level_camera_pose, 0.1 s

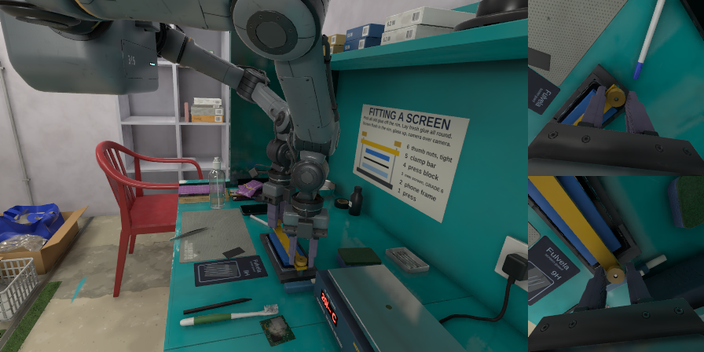R 103 380 555, 0 100 0, 99 0 -16, 33. L 56 380 739, -1 100 0, 68 1 74, 33. Base. Camera 1185, 1 31 95, 100 -4 0
R526595389500600500599500484033 L514595435499600500568501574033 B500500500

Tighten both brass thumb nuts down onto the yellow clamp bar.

R526595389500600500594500533000 L514595435500600500524500597000
